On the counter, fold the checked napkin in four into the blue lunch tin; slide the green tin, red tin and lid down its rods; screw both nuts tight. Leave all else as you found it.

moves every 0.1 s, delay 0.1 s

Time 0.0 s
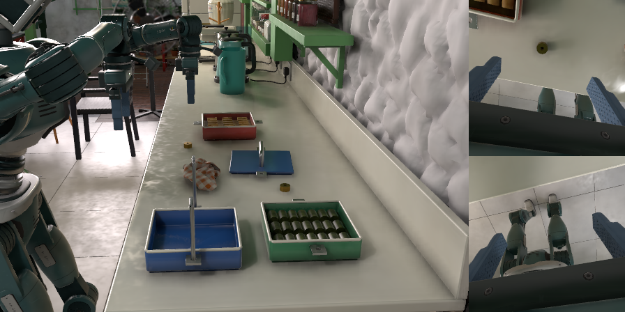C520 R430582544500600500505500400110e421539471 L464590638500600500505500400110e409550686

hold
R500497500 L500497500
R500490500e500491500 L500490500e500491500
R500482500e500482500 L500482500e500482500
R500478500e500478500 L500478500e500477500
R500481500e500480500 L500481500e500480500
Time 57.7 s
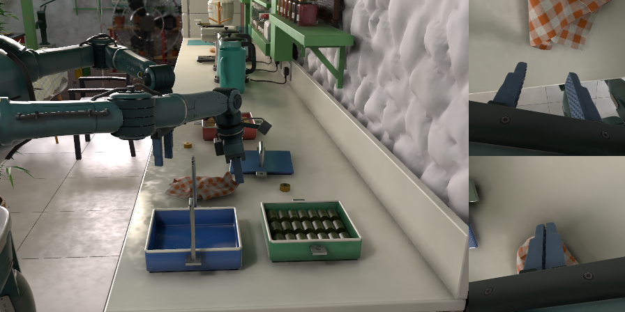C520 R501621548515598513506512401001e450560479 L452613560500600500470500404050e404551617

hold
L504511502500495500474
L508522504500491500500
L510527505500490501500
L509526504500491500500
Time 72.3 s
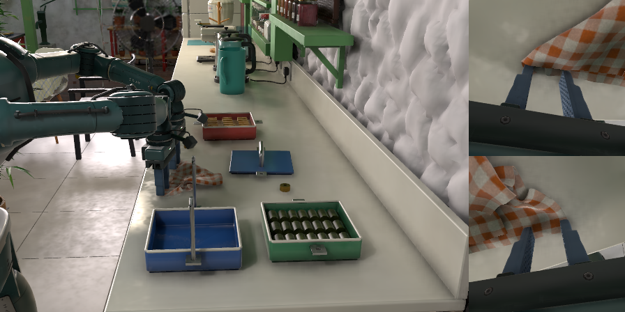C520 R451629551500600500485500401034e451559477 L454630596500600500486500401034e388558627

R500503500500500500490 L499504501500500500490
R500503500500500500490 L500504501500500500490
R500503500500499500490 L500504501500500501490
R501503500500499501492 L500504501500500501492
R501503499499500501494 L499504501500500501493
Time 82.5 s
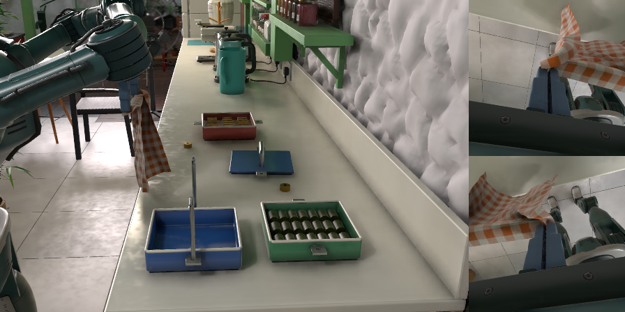C520 R436572534500600501505501400002e451528461 L433573577500600500505500400002e380536628

R531519500 L531517503
R534518501 L534517504
R534518501 L534517504
R534518501 L533517504e521503489
R535517500 L534516504e521502488
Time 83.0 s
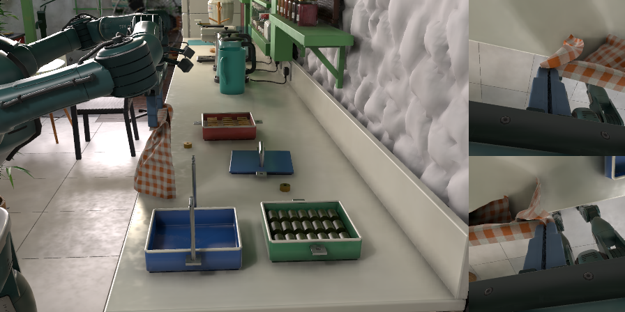C520 R452582535500600501505501400002e454534460 L449582578499600499505499400002e390539624

R535517500 L534516504e521501487
R535518500 L534516504e521504487
R533520500 L533518504
R533520500 L533518505
R533521500 L532519505
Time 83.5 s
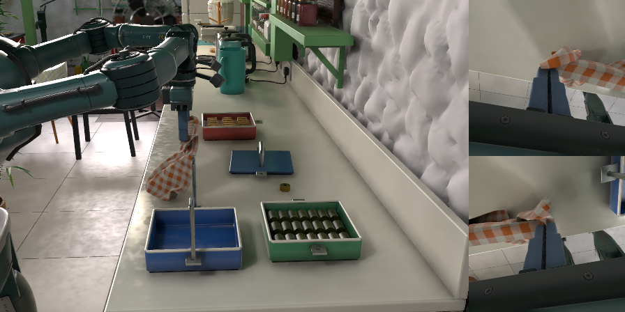C520 R469590536499600501505501400002e455540461 L466591579499600499505499400002e401541617

R534521500 L532519505
R533522500 L532520505502500499500
R530522499 L529521504
R514524499 L513522503
R497525498 L495523503
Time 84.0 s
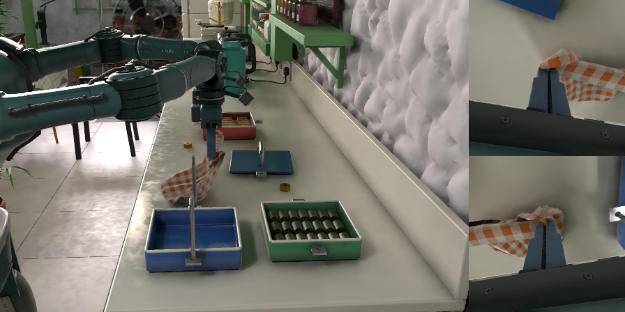C520 R485601537499600502505502400002e455547467 L482602579499600499504499400002e412546608

R486524497 L484523503
R483523497 L482522502
R480522497 L480520501
R479519497 L478518501
R477517497 L475516502
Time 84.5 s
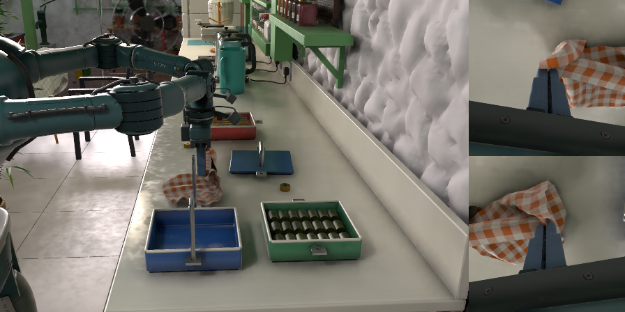C520 R476612536500600501505501400002e456552464 L474613579500600500504500400002e408551613

R477516497 L476514502500499501500
R485511497 L485509502e490499508
hold
hold
hold
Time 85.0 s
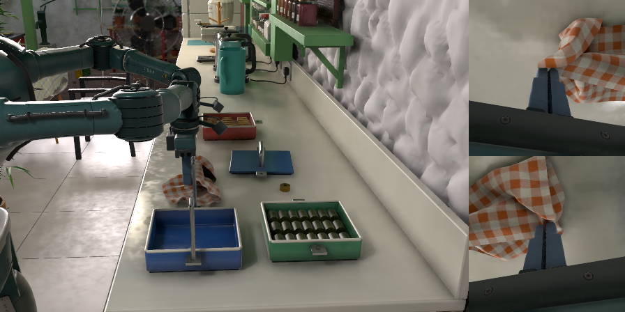C520 R469617536500600502505502400002e456555461 L466618579499600499505499400002e403552617

hold
hold
R515494499 L514493504
R528488500 L528486504
R534490500 L533488505
R532497499 L531495505
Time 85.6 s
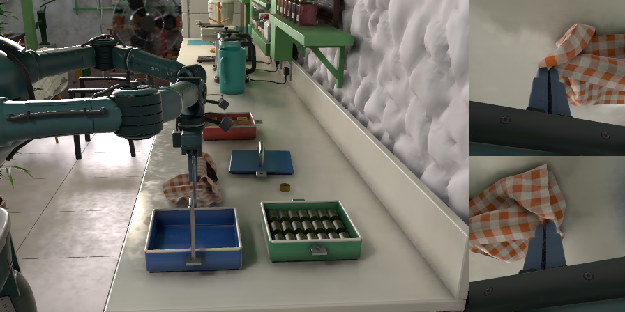C520 R474614536499600502505502400002e456554463 L471615579499600499505499400002e407551614

R528506500 L527505505
R525514499 L524512504
R523520499498499499500 L522518504
R521521499498499499532 L520519504502500499532
R513514498499500499500 L513512504
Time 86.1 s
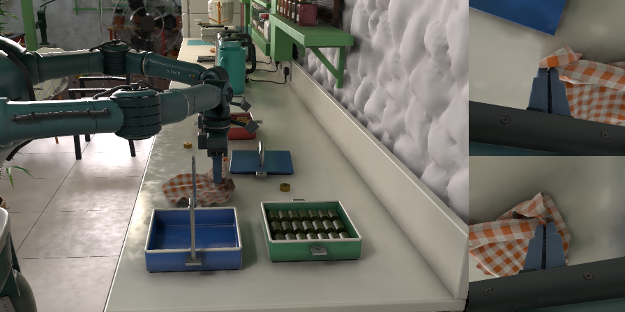C520 R488618537499600501505501400002e454557470 L485619580499600498505499400002e416555605

R505506499 L505504503
hold
hold
hold
R500498500 L500497499
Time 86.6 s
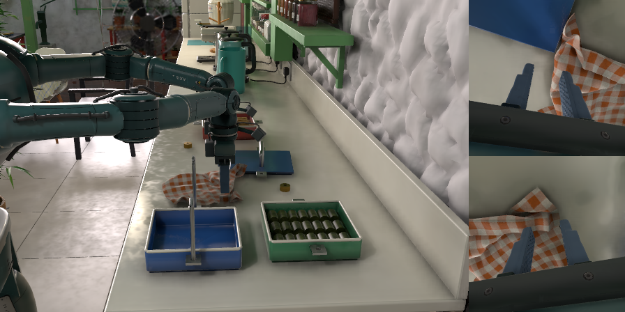C520 R491621537500600500505500400034e453559472 L488622581499600500505500400034e418556602

R499484500 L500484499
R497470500500498500500 L498471499499501500500
R487472500500493500500 L490472498499504500500
R475482500500488500500 L480482496500508500500
R464493501500483501500 L472493493500511500500
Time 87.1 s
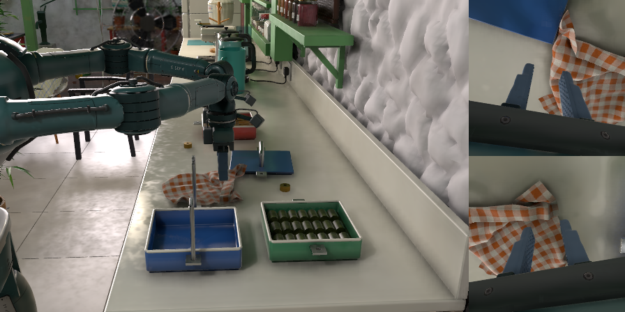C520 R489612537500600501510501400034e454554470 L487613580500600499502499400034e416552604

R457499501500480501500 L468498492500513500500
R454502501500478501500 L466501492500514501500
R455502501500479500500 L466503492500514501500
R461506501500482500500 L470507493499512501500e483499515
R469510501500485501500e501501499 L476510494499510501500
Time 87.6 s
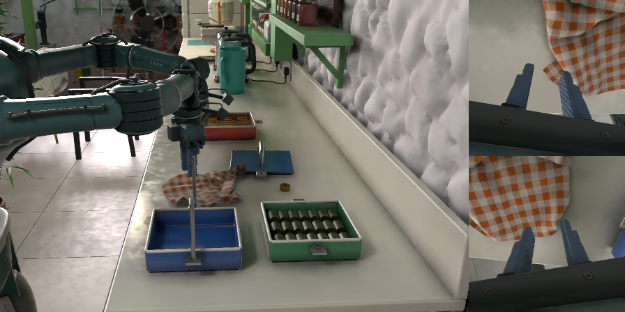C520 R468611537500600501543500410034e456552463 L471611576500600500479500402034e407550614

R483508501500491501500 L487507497
R494504500
hold
R500500500 L500500500500500500500
hold
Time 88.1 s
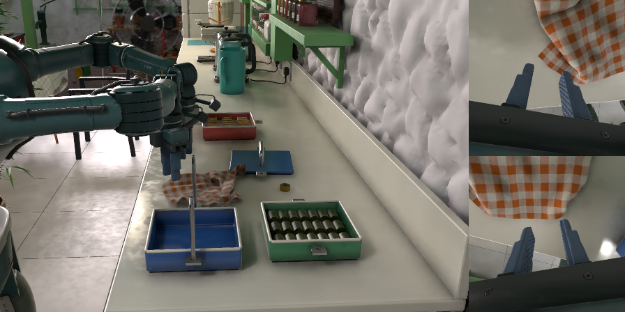C520 R459614537500600501556501417034e456553462 L464614575499600500471499404034e403550617

hold
hold
hold
R502507500500508500500 L503506510502499500526
R503514499500515500500 L505513520504497499500
R504519499500516500500 L505519523504496499500
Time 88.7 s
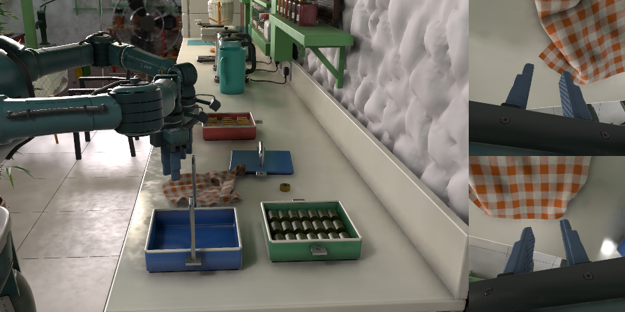C520 R459615537500600501552501415034e456553462 L464615576500600501471500404038e403550617

R503520500500513500500 L504520518503497499500
R502523500500508500500 L502521511
R500523500500504500500 L500522505
R500520499 L500521501501500500500
R500516500 L500516500
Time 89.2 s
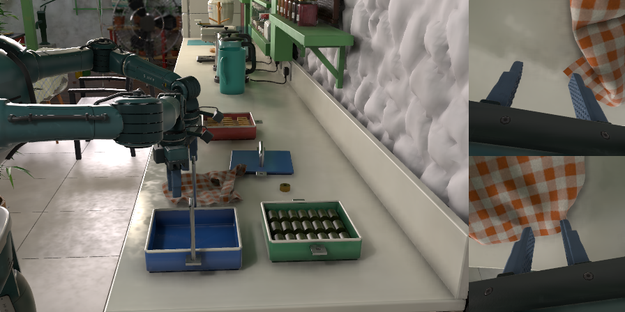C520 R461626537500600500534501406034e456559463 L466626584501600505475505403060e403555618

R500509500 L500509499
hold
R499503500500499500490 L500503500500500500500
R499503500500499501490
R500503500500500501490
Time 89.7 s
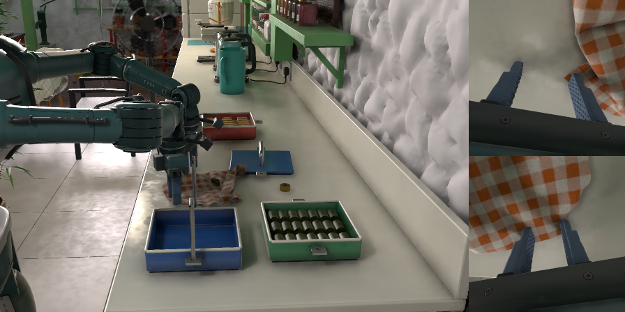C520 R461629537500600500534500406030e456561463 L466629584501600505475506403060e403556617

R500503501500500501490
R500503501500500500490
R499503500500500500493
R499503500500500500493
hold
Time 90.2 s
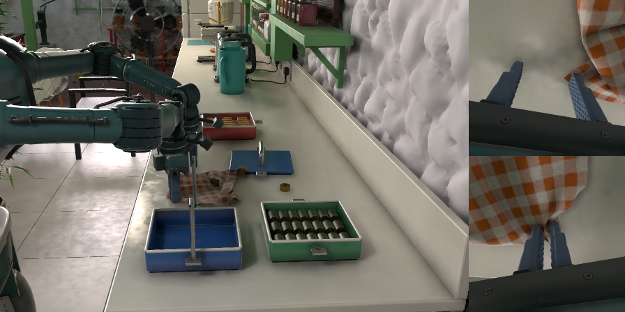C520 R461629537500600500534500406007e456561463 L466629584501600505475505403060e403556618

hold
R500503500500499501500
hold
hold
hold
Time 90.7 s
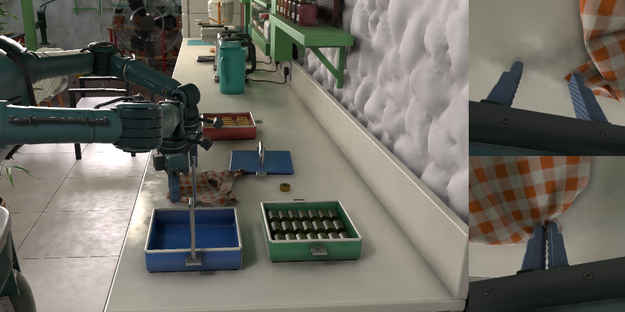C520 R461629537500600500535500406005e456561463 L466629584501600505475505403060e403556618

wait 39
R500501499500500500500 L499503500
R499500499500501500500 L498503501500498500500
R498499499500504500495 L493503503500493500500
R496498499500508500500 L487503506501488500500
R494498500500510500500 L482503509501484501500
R493499500500511500500 L480503510501482501500
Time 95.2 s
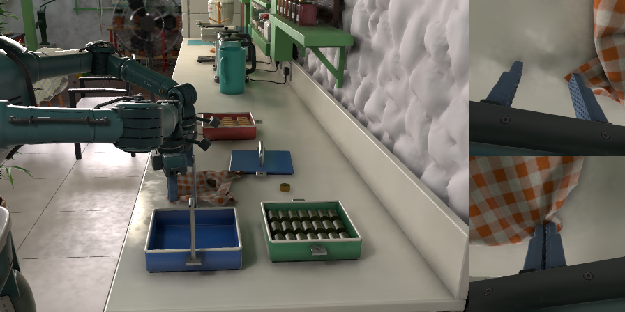C520 R459629537500600500527500404002e456560463 L463629585501600505487505401060e401556619

R493500499500511500500 L480503510501482501500
R493500498500511500500 L479503510501482501500
R493500499500511501500 L479503511501482501500
R493500499500511501500 L480503511501481501500
R493500499500511500500 L480503511501481501500
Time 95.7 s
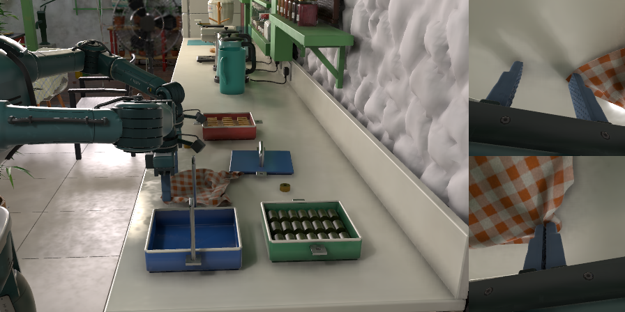C520 R455628536500600501507501400002e456560462 L453629590499600505520505402060e393556624

R493500499500510500500 L481501509501483501500
R496500499499507500500 L487489506501490501500
R498500499 L496477500500499500474
R500500500500500500500 L504473488499509500500
R500500500 L507478479498517500500
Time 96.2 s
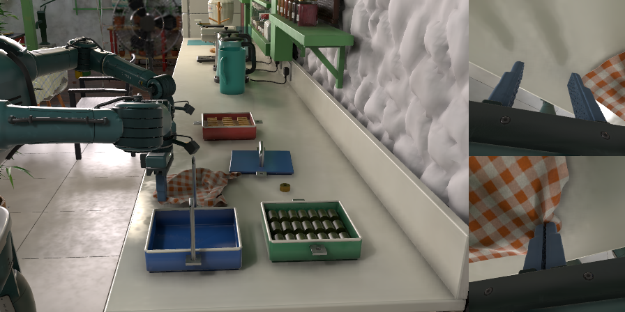C520 R453628536500600500495500400002e456560462 L447623592498600504535505407053e386555628

L508482474496522500500
R500500500 L508485475496522499500
L505491484498514499500
L502496494
hold
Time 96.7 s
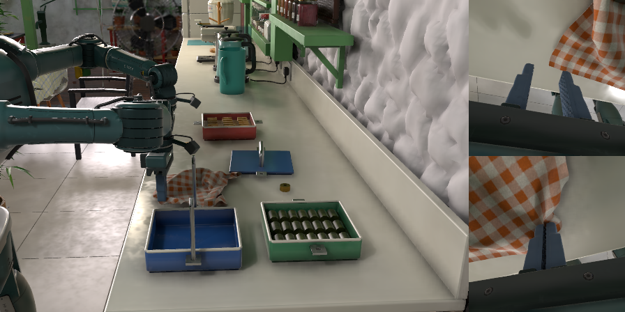C520 R453628536500600500495500400002e456560462 L451616581500600500505500400034e391552625

hold
R500500498 L499508492499503500500
R499500495 L498516485499506500500e507502496
R499500494500501500500 L497519482500507500500
R499500495 L497518484500506500500
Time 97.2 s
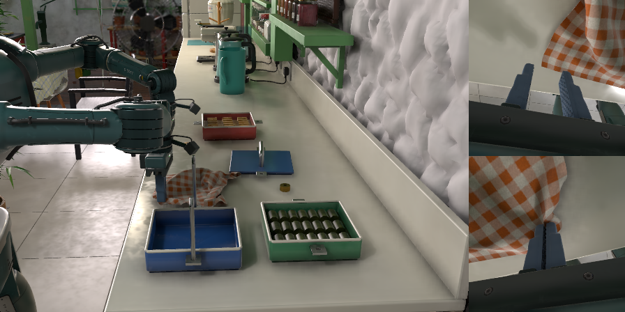C520 R453628534500600500495500400002e456560461 L450620577500600500500500400034e393553625

L497519490500504500500
L499520496
L500518499
L500514500
L500508500
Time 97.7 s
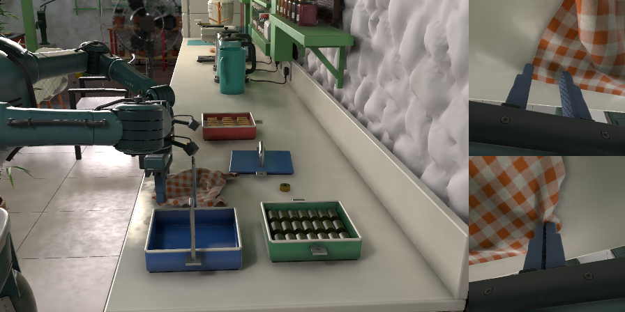C520 R453628534500600500495500400002e457560460 L450629574500600500495500400034e396556623

hold
L500504500500501501490
L500504500500501501490
L499504500500500500490
L499504500500499500490
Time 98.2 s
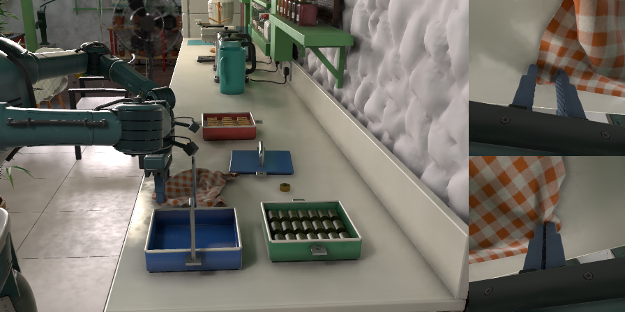C520 R453628534500600500495500400002e457560460 L450630573500600500494500400024e396557622

L499504501500500500490
L499504501500500501492
L499504501500500501493
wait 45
L499503502
R501499500
L500502502
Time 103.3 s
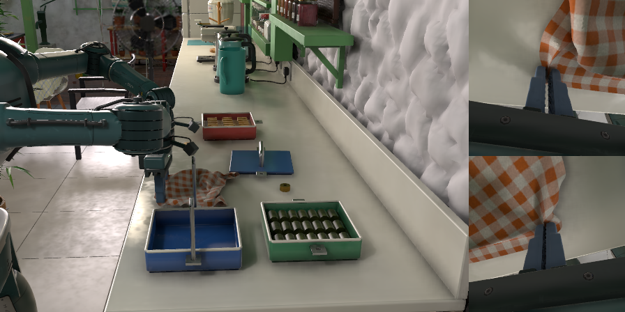C520 R453628534500600500495500400002e457560460 L450630573500600499494499400006e396557622

R500497500 L500500501
R500488500 L500490501
R500478500e501483498 L499479501500499500495
R499469499500501500500e502481498 L499468501500498500500
R497464499e500479499 L497463502501496500500
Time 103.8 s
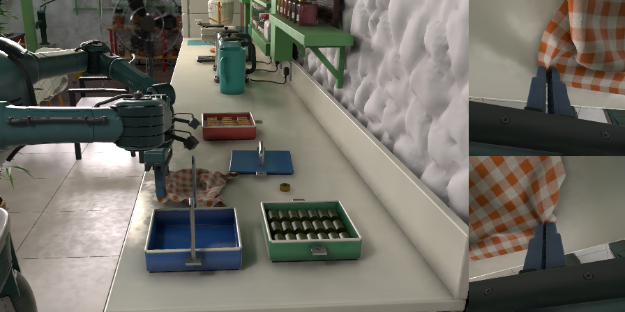C520 R453623534500600501495501400002e457557459 L450626573499600499495499400005e396555623

R496461500500502500500e500479499 L497458502501495500500
R496459500499503500500 L496456502500494500500
R495457501499503501500 L496454503500493500500
R494458500499503501500 L495455503501493501500
R494457500499503500500 L494455503501493501500
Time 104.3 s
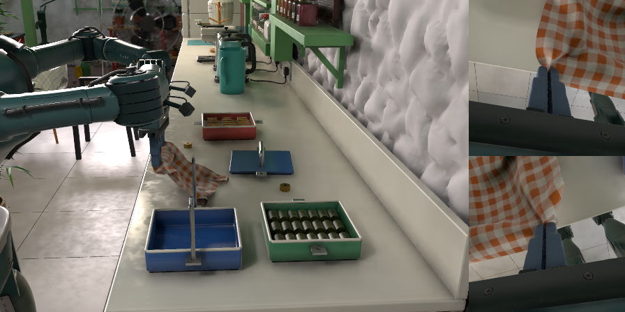C520 R451602534500600501491501400002e456546459 L448604574500600499504499400002e392546624

R494457500499502500500 L494456503501493500500
R493457500499503500500 L493455504501493500500
R492457500499503500500 L492455505501493501500e493482499
R492456500499503500500 L492455505500492501500e493481498
R491455500499503500500 L491456505501492500500e493482498
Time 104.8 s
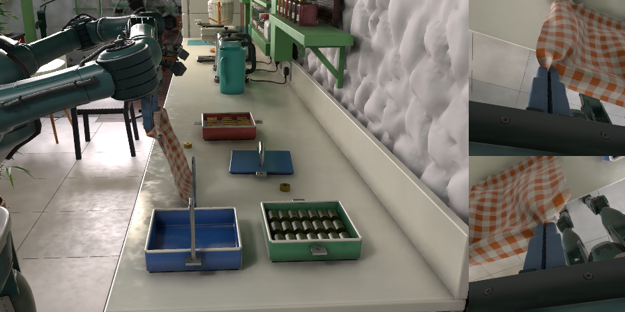C520 R447580535500600501486501401002e454535460 L444580575500600499515499401002e390538624

R488456500499504500500 L489457506501491500500e492482498
R486462499499504501500e488472503 L487461507501490501500
R491477499e491479501 L491475506501493501500
R497492498
R501501497
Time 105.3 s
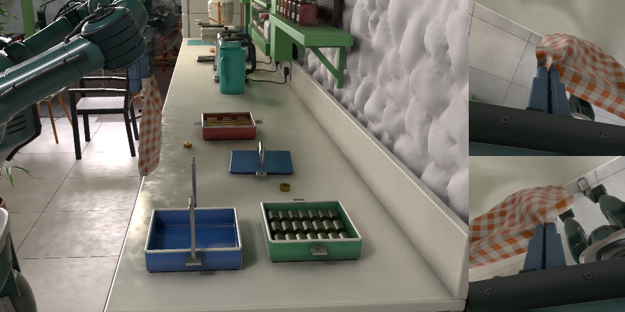C520 R441560535500600502481502402002e449522462 L439560576500600498528499404002e386530623

hold
hold
hold
hold
hold
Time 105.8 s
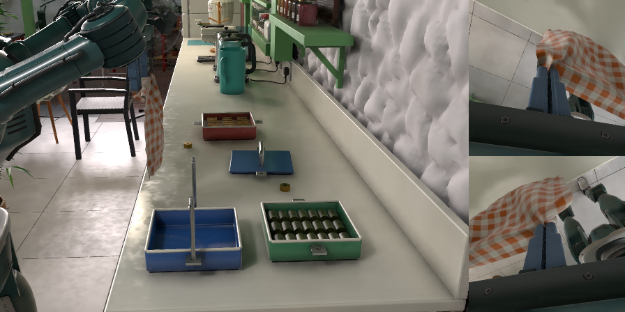C520 R441560535499600502481502402002e449522462 L439560576500600499529499404002e386530623

hold
hold
hold
hold
hold
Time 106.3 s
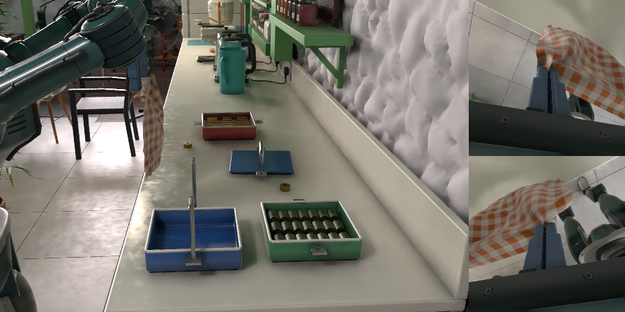C520 R441560535499600502481502402002e449522462 L439560576500600499529499404002e386530623

hold
hold
hold
hold
hold
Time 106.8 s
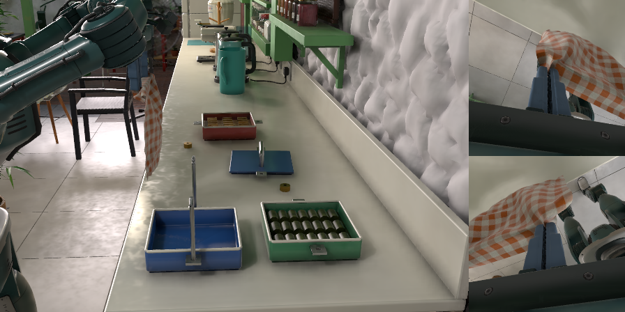C520 R441560536499600502481502402002e449522462 L439560576500600499529499404002e386530623

hold
hold
hold
hold
hold
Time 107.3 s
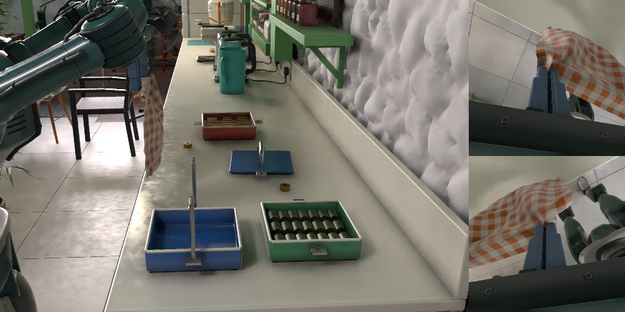C520 R441560536499600502481502402002e449522462 L439560576500600499529499404002e386530623

hold
R511514498 L510513504
R521526499 L520526504
R528533499 L527533504
R529532499 L528532504
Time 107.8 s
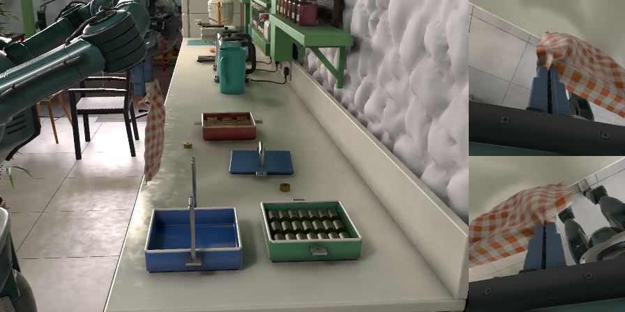C520 R445564536499600502481501402002e450525462 L442565576499600499529499404002e388531623

R529530499 L529529504
R531528500 L530527505
R532527499499500499500 L531527505
R532528499 L531528505502500499500
R532529499499499499500 L531528505502501499500
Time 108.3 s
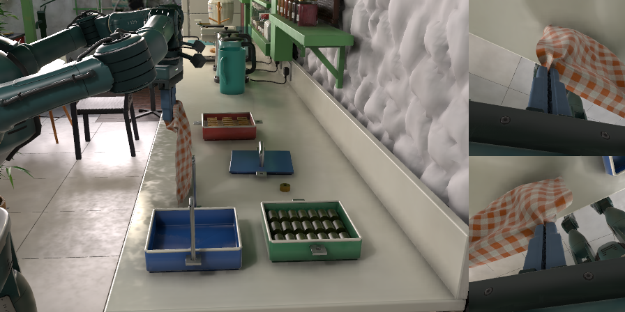C520 R460579537499600502481501402002e453534462 L457580577499600498529499404002e397537619

R531529499498498499500 L530528505
R530529499 L530528505501501500500
R530529499499498499500 L529529505501502500500e517508486
R528530498499498500500 L527530505502502499500e517510486
R523531498499497500500 L522530505502502499500e513512489
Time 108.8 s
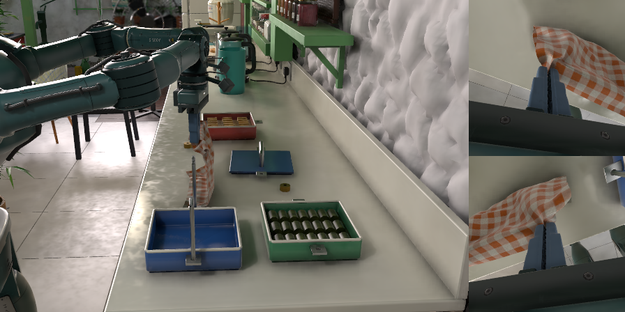C520 R475593538499600501484501401002e454543465 L473594578499600498526499403002e407542612

R510533498499495499500 L509532505501504499500
R497534497499494499500 L495533504501506499500
R484532496499494499500 L482531503501506500500
R475529496499495500500 L474529502501505500500
R470526496499496500500 L469525502501504500500
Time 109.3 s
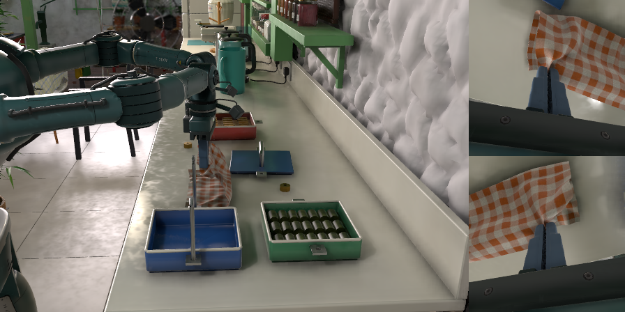C520 R478609538500600502492502400002e455551465 L475609578500600499517499402002e409549612

R470522495498497500500 L468521502501503500500
R479514496 L479513502
R492507497499499500500 L492506502
R500503497
L500502503
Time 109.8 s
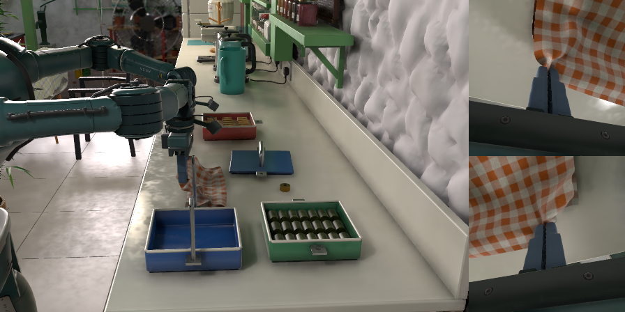C520 R466617538500600501497501400002e456554463 L464617577500600499513499401002e402552618

hold
hold
hold
R503507491 L503507498501502501500
R504513485499501500500 L506512493501504501500
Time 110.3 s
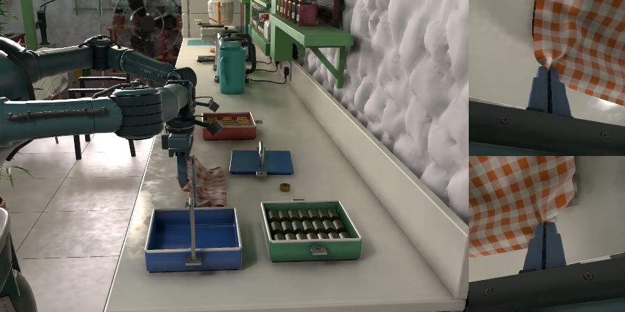C520 R466617537500600502497502400002e456554462 L464618577500600499513499401002e402552618

R505517483 L508515490502505500500
R504517484498501500500 L508516491502504500500
R502516488 L505516496501503500500
R501515492498501500533 L502515500501501500533
R501511495 L501510503
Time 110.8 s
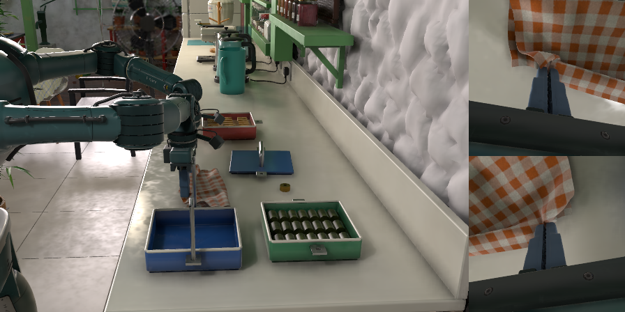C520 R468624532500600501496501400003e457557458 L467625572499600499505499400002e407556614

hold
hold
hold
hold
R500497500 L500498500
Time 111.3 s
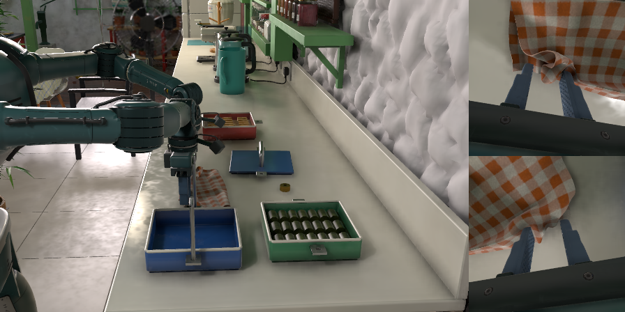C520 R468626531500600500495500400035e457558457 L467627572499600500506500400035e407557614

R500481500 L500486500
R500463500501499500500 L501474500
R498451497500496500500 L502472502500501500500
R494448494500492500500e499469491 L503479504
R491444491500487500500 L506487507500502500500e499491500
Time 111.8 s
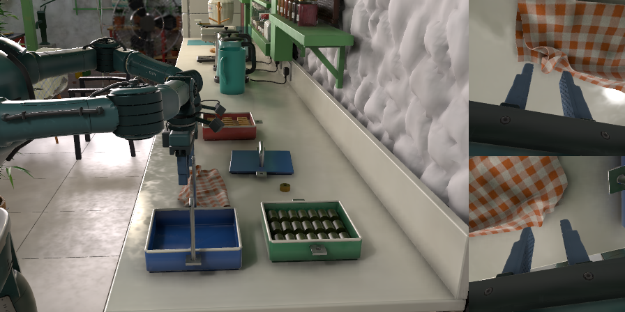C520 R467610530500600500499500400035e457552456 L468617573499600500505500400035e407553614

R489442487500484501500 L508493509500503500500
R488445480500481501500 L508496508
R489452473500480500525 L508498508500502500510
R491464464499479500500 L507499506
R493475455499479501500 L506500504
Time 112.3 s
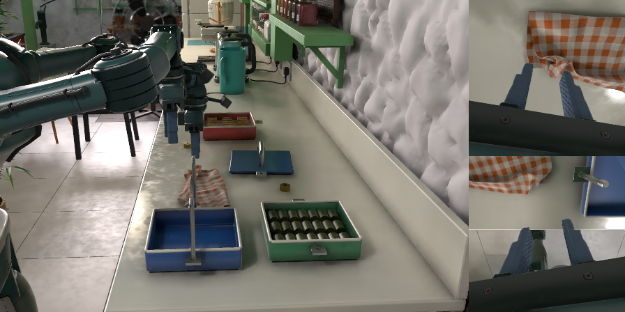C520 R461583519500600501531501405044e456537446 L472614577499600499501499400040e407551614

R494485445499478501500 L505500502
R495492438500477500500 L505500500
R495496435500477500500 L504499500
R496497439499479501500e481507444 L504500500
R498499462499486501500e486504465 L502500500
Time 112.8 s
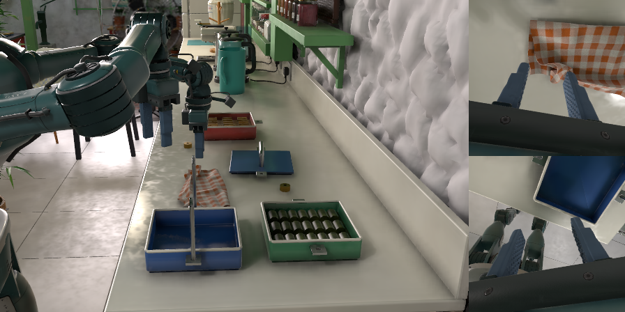C520 R458576489501600501566501425060e451538419 L474614578499600500501500400045e409551613

R499500486
hold
hold
hold
hold
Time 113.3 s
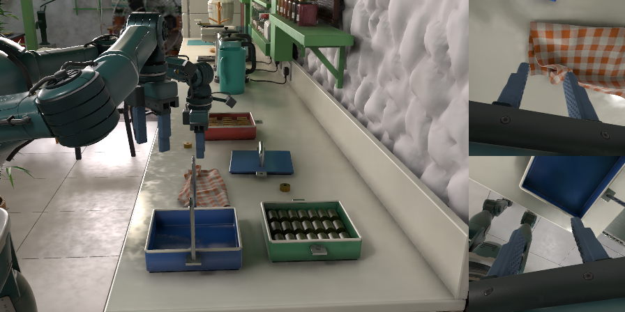C520 R458576483500600500572500431060e447539410 L474614578499600499501499400045e409551612

hold
L500499500
hold
hold
hold
L506510493500496500515
